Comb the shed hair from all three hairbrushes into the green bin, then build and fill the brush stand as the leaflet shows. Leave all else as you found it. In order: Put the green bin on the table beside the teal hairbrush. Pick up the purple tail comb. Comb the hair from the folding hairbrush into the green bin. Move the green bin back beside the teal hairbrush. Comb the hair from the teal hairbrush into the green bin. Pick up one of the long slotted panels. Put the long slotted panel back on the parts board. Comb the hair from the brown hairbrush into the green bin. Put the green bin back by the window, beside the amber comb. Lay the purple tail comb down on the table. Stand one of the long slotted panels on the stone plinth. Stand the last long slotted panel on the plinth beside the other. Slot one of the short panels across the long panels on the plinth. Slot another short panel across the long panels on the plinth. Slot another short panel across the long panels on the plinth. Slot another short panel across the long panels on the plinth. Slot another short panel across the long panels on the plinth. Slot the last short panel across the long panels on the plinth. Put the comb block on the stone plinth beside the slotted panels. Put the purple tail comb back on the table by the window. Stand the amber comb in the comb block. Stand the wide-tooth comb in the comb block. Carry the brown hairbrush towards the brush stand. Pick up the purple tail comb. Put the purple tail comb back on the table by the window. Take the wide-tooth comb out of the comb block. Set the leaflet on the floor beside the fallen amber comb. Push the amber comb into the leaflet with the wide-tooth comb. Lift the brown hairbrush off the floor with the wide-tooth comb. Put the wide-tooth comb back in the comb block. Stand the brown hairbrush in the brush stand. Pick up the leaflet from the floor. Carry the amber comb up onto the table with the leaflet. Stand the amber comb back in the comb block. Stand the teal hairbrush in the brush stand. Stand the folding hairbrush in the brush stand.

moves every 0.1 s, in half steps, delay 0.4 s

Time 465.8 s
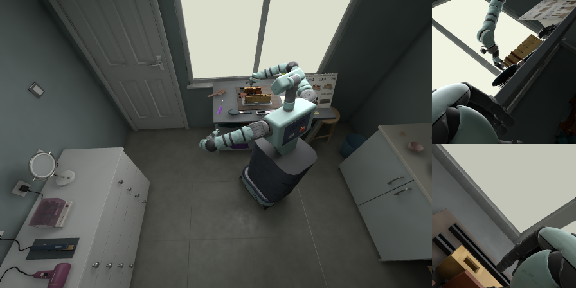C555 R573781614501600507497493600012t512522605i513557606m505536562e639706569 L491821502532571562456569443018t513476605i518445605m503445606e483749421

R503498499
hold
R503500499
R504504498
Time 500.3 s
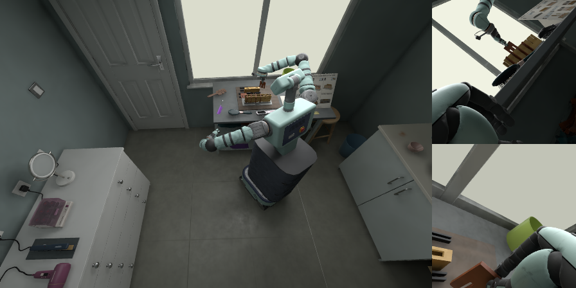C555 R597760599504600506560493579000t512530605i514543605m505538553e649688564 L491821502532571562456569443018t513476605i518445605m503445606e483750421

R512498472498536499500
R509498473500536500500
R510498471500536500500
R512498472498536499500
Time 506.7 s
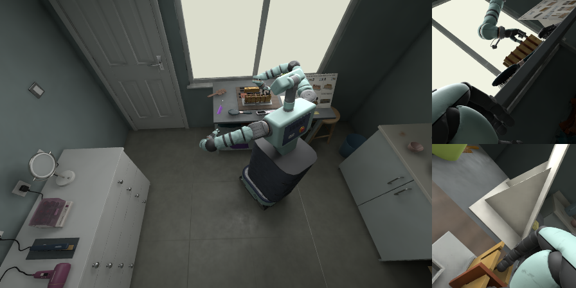C555 R604780580504600499600495495012t512522604i513557605m506536562e642704569 L491821502532571562456569443018t513476605i518445605m503445606e483750421

R501436459501546498500
R500436456502550501500
R499438455502552501500
R500438453500552500500
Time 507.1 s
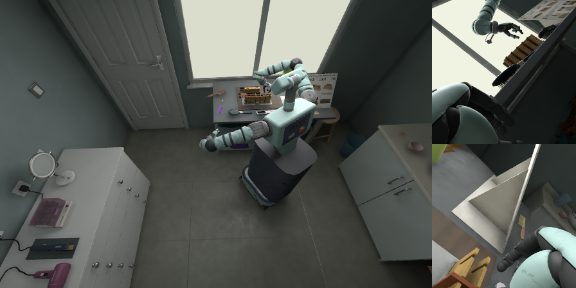C555 R603768576504600499598496483013t512522604i513557605m506537562e644698567 L491821502532571562456569443018t513476605i518445605m503445606e483750421

R500438453500552500500
R501438454501552498500
R500440456501550498500
R499444458500546500500
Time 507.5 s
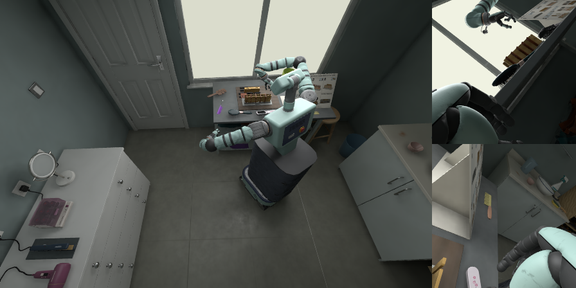C555 R603754567503600500586497449013t512522604i513557605m506537562e649695567 L491821502532571562456569443018t513476605i518445605m503445606e483750421

R501452463500540500500
R502464473500530500500
R501476482500520500500
R501488491
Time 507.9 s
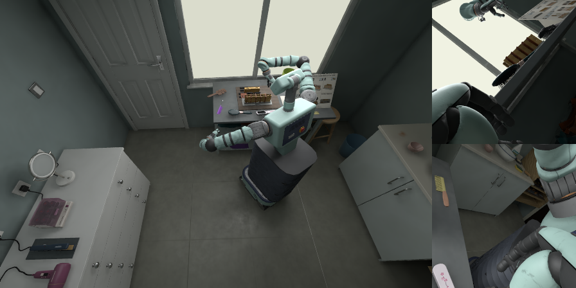C555 R602741557504600501560498420013t512522604i513557605m506537562e656696567 L491821502532571562456569443018t513476605i518445605m503445606e483750421

hold
hold
hold
Rt500499500i500501501m500500501
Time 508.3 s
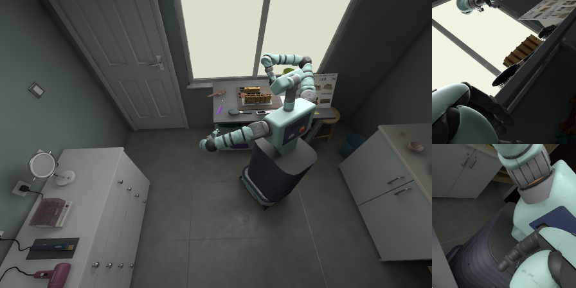C555 R602733552504600501540499409013t512522604i513557605m506537562e660697567 L491821502532571562456569443018t513476605i518445605m503445606e483750421

Rt500492502i500509502m499500510
Rt500481502i501518502m498512530
Rt500473499i504523499m497531539
Rt501476497i504522497m498549531
Ri504515497m500537514
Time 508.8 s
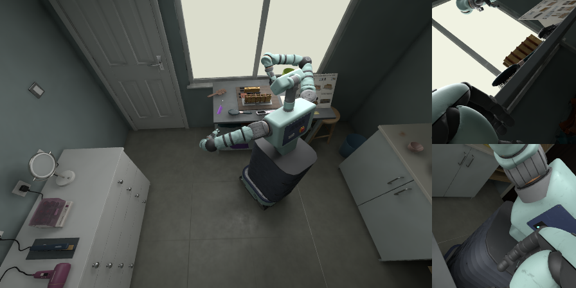C555 R602733551504600501540499408014t512521604i513558606m506537563e660697567 L491821502532571562456569443018t513476605i518445605m503445606e483750421

Rm501525502
Rt500497499m501511499
hold
hold
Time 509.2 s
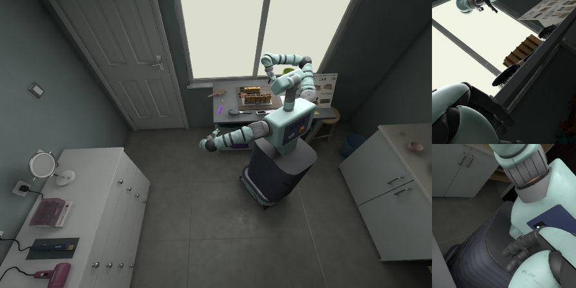C555 R602733551504600500540499408072t513494604i516584605m503573605e660697567 L491821502532571562456569443018t513476605i518445605m503445606e483750421

hold
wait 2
R494490506500508500500t500504501i500499500m500498500
R485482514500516500500t500510501i500494501m500494500
R469472526502528501500i500493501
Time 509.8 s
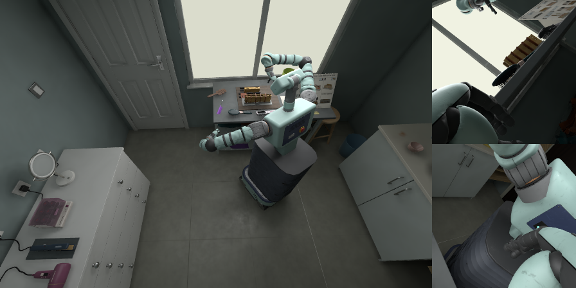C555 R602733551504600500540499408081t513490603i518589604m504589605e660697567 L491821502532571562456569443018t513476605i518445605m503445606e483750421

R455462536502538501500i500493501m500494501
R448454546502546501500i500497500m500499500
R442452552502552501500t500505501i500497500m500497500
R442458552502554501500t500500501m500497500
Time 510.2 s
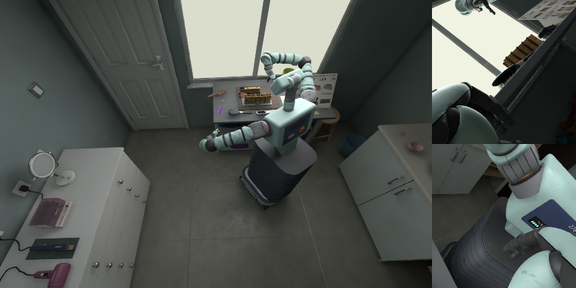C555 R599730554504600500531499405077t513496604i518585605m504586605e658696567 L491821502532571562455569443018t513476605i518445605m503445606e483750421

R445468551502554501500t500499500
R452494551502554501500
R458524552503554502500
R465554551503554502500
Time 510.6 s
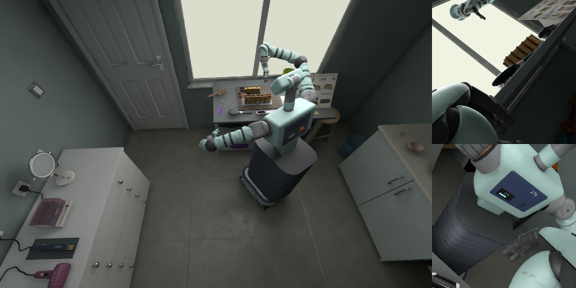C555 R586721564505600499496499400067t513501605i518580605m504582605e651695567 L491821502532571562456569443018t513476605i518445605m503445606e483750421

R471574550503556502500
R473580549503556502500
R473582549503554502500
R473584549504554505500e505564512
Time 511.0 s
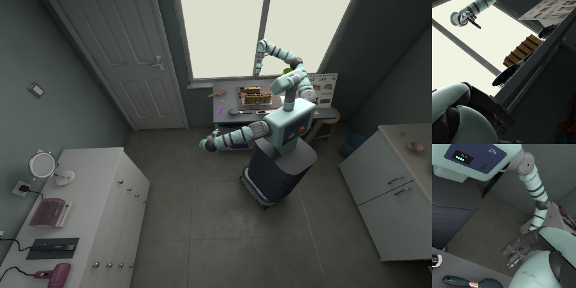C555 R575723576504600498457500410067t513499604i518579605m504580605e644697567 L491821502532571562456569443018t513476605i518445605m503445606e483749421

R473584549504554505500
R473584549503554502500
R473584549503554502500
R472582548503554502500
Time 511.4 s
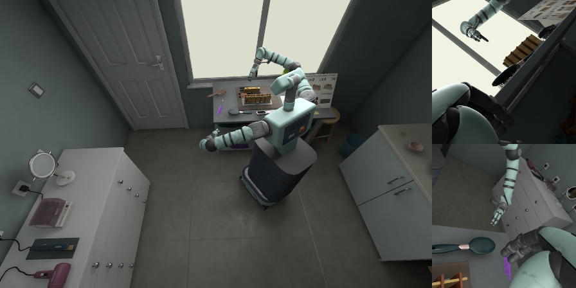C555 R569741587503600498424501435068t513499604i518579605m504580605e645709570 L491821502532571562455569443018t513476605i518445605m503445606e483749421

R473582547503552502500
R478580541505546503500
R483576532505536503500
R489572519503524502500
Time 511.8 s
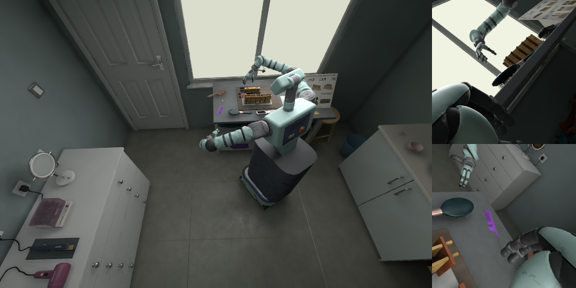C555 R562760598502600498405501470068t513499604i518579605m504580605e646721571 L491821502532571562455569443018t513476605i518445605m503445606e483749421

R495568509502512501500
R501562503
R503552499
R504536498
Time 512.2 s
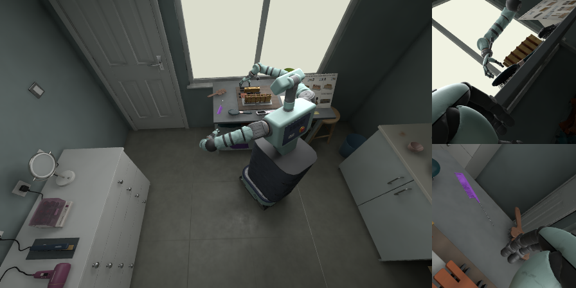C555 R557777606501600499400501500068t513499604i518579605m504580605e643731570 L491821502532571562455569443018t513476605i518445605m503445606e483749421

R502522497
hold
R503500499
hold
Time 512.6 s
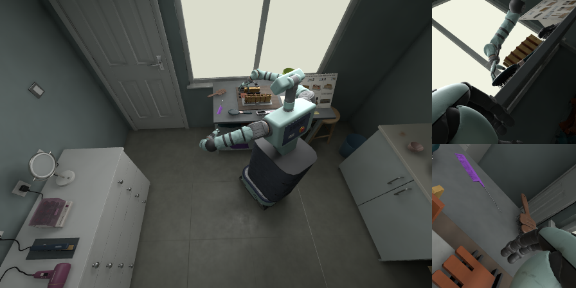C555 R557791607500600499400500504068t513499604i518579605m504580605e641738569 L491821502532571562456569443018t513476605i518445605m503445606e483749421

hold
R502500497
R502506497
R503512499
R503516499501498503500
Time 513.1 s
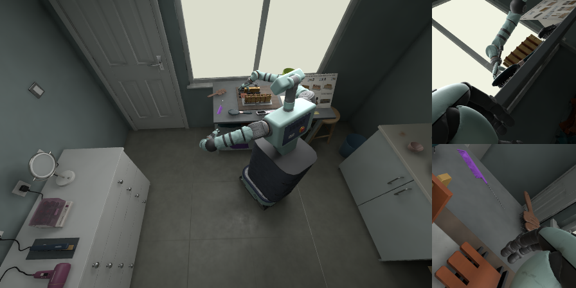C555 R557793607500600500400500504068t513499604i518579605m504580605e640740568 L491821502532571562456569443018t513476605i518445605m503445606e483749421

R502520497
R502520497500498500500
R502514497500498500500
R502508497502498501500
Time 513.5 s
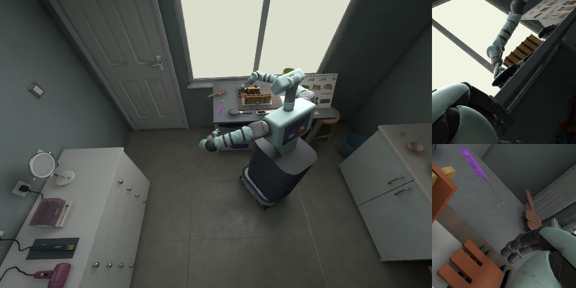C555 R556795607500600500400500503068t513499604i518579605m504580605e640741568 L491821502532571562456569443018t513476605i518445605m503445606e483749421

hold
hold
hold
hold
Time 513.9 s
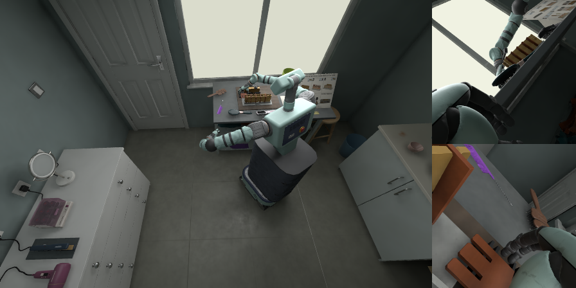C555 R556800607499600500400499502068t513499604i518579605m504580605e639744567 L491821502532571562456569443018t513476605i518445605m503445606e483749421

R503496499t500504500i500497500m500497500
Rt500506500i500495500m500495500
Rt500506500i500495500
Rt500506500i500495500m500495500
Rt500505500i500495500m500495500
Rt500505500i500495500m500495500
Rt499500500i500499500m500495500
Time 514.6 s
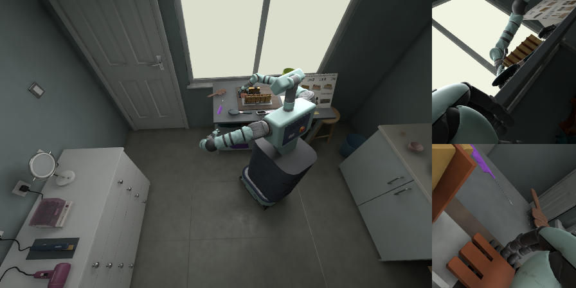C555 R556800607499600500400499501062t513502604i518576605m504577605e639744567 L491821502532571562456569443018t513476605i518445605m503445606e483749421

Rt500502500i500499500m500499500
Rt500508500i500496500
Rt501514499i500493499m500498499
Rt501514499i500492500m500496499
